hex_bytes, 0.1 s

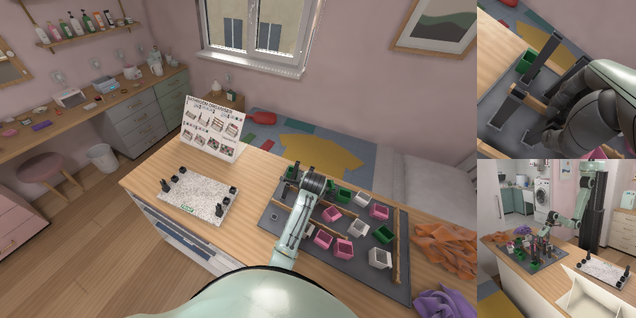R 286 722 472, 0 100 1, 53 0 85, 18, tips 20 35 149, 31 72 150, 8 73 150, -13 48 79. Base. Camera 844, 0 73 69, 100 0 0

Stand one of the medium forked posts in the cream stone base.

8008007F2800800800FE68008367F27F47E78008007E27F28008007E6800800800
